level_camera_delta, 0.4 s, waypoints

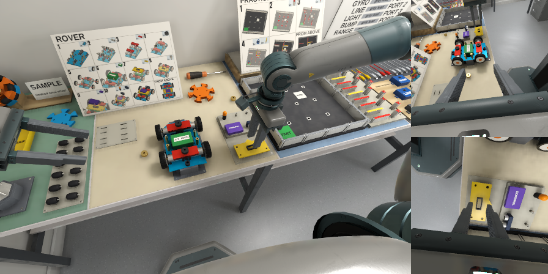R 164 522 381, -1 100 0, -27 0 96, 34. L -304 392 264, 79 57 22, 27 0 -96, 70. Base. Camera 588, 0 80 60, 100 0 0

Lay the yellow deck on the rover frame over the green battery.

R503539500500499498500 L500500500500500500500 B500500500
